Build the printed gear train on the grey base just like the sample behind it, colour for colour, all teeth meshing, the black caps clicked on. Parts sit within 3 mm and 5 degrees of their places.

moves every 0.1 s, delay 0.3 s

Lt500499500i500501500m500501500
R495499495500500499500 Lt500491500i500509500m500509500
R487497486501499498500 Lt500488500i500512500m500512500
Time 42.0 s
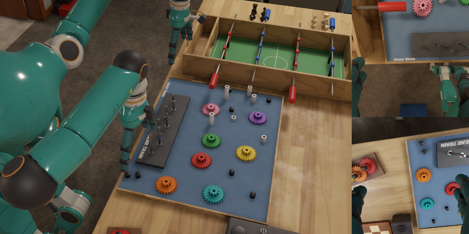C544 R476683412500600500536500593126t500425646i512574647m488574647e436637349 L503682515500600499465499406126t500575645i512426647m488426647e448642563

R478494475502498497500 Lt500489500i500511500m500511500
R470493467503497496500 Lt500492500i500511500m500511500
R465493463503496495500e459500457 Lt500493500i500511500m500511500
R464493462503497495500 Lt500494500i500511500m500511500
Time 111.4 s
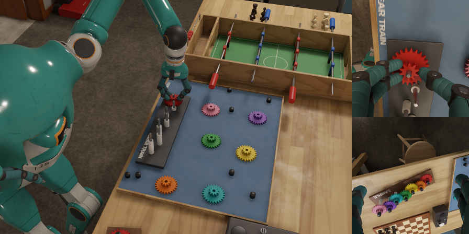C544 R416676361526596511538480590126t500425646i512574647m488574647e337646326 L499724504498600500596502473024t500521646i512480647m488480647e460637561

hold
L500498500t500502500i500499500m500499500
L500490498m500499500
L500480494
L499475481
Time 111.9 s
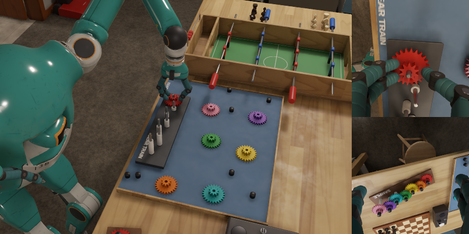C544 R416676361526596511538480590126t500425646i512574647m488574647e337646326 L499724504498600500596502473032t500525646i512476647m488476647e460637561

L498474467500499500500
L498477458500498500500
L498481454500497500500
L498484453
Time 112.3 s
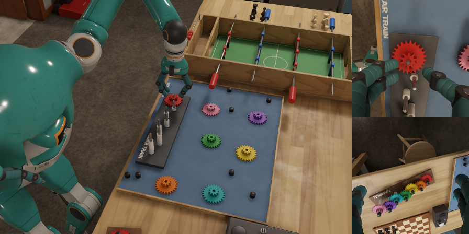C544 R416675361526596511538480590126t500425646i512574647m488574647e337646326 L499717500498600500596502473034t500526646i512475647m488475647e461637561

L498486452499498500500
L497488451499498500500e550531458
L497490450500497500500
L497492450
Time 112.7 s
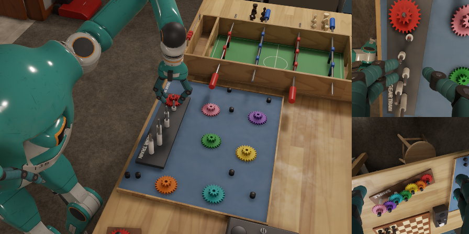C544 R416676361526596511538480590126t500425646i512574647m488574647e337646326 L497707478498600500597502477034t500526646i512475647m488475647e486652549

L497497450500498500500
L497505451500498500500
L497512453500498500500
L498520455499498499500
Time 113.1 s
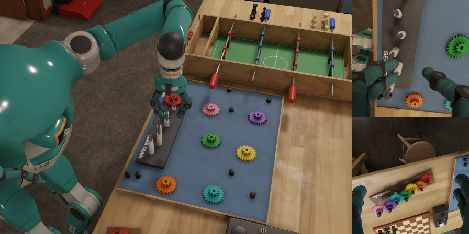C544 R416676361526596511538480590126t500425646i512574647m488574647e337646326 L496703459498600500598502480034t500526646i512475647m488475647e500661532

L498525457499498499500
L497527459499498500500e505514461
L497527461499498500500
L498523470
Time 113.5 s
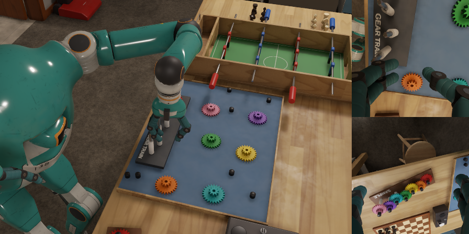C544 R416676361526596511538480590126t500425646i512574647m488574647e337646326 L494708438498600500599502483034t500526646i512475647m488475647e509668509

L499517480
L500511489499499500500
L500507494
L500504497
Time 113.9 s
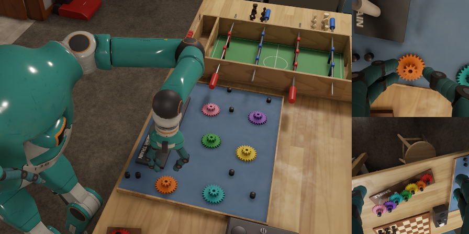C544 R416676361526596511538480590126t500425646i512574647m488574647e337646326 L493719421498600500599502486034t500526646i512475647m488475647e510674493

hold
hold
hold
L499505500
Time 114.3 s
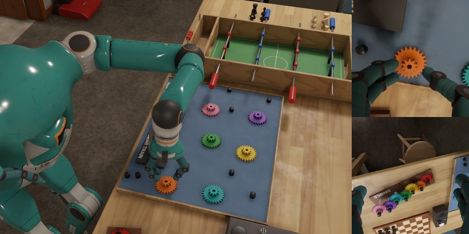C544 R416675361526596511538480590126t500425646i512574647m488574647e337646326 L493723418498600499599502487034t500526646i512475647m488475647e510677491

L498511499501500499500
L498512499
L499509499500500500500
L500506500
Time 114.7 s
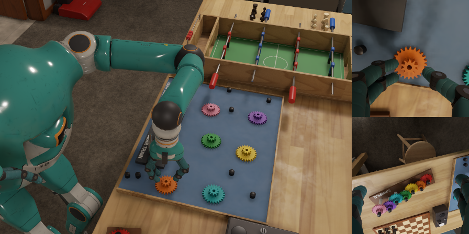C544 R416676361526596511538480590126t500425646i512574647m488574647e337646326 L492725418498600499599502487034t500526646i512475647m488475647e510677491

L500504500
L500502500
L500501500
Lt500495500i500505500m500505500
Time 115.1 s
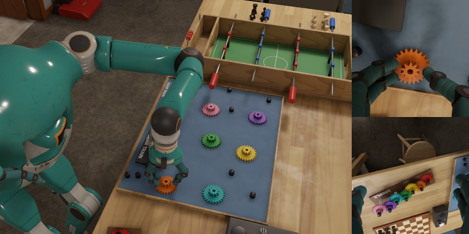C544 R416676361526596511538480590126t500425646i512574647m488574647e337646326 L492728418499600500599501487034t500526646i512475647m488475647e510679490

Lt500494500i500506500
Lt500494500m500505500
Lt500494500i500506500m500505500
Lt500494500i500506500m500505500
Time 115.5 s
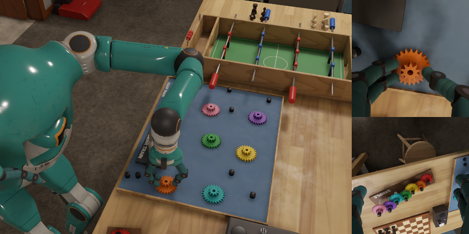C544 R416676361526596511538480590126t500425646i512574647m488574647e337646326 L492729417499600500599501487030t500524646i512477647m488477647e510679490

Lt500499500i500506500m500502500
Lt500498499i500502499
Lt500494498i500504498m500504499
Lt500491497i500505498m500505498
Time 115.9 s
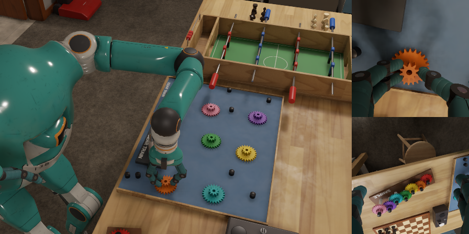C544 R416676361526596511538480590126t500425646i512574647m488574647e337646326 L492729417499600500599501487021t500519646i512482647m488481647e510679490

hold
L500499500
hold
L500497500t500493498
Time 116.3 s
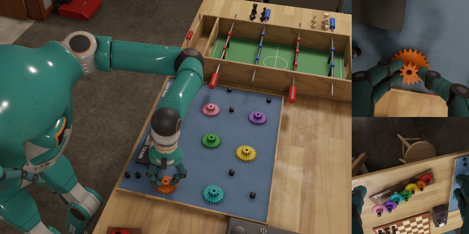C544 R416676361526596511538480590126t500425646i512574647m488574647e337646326 L492729418499600500599501487019t500519646i512482647m488482647e510679490

L500489503
L500480509
L501473520
L503468531500501500500
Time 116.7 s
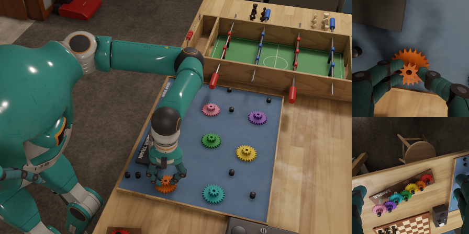C544 R416676361526596511538480590126t500425646i512574647m488574647e337646326 L492727418499600500599501487019t500518646i512482647m488482647e510679490

L503467537500502500500
L503468540e495474540
L503469540501501500500e492469542
Re500499500 L503471540501502501500e488473541
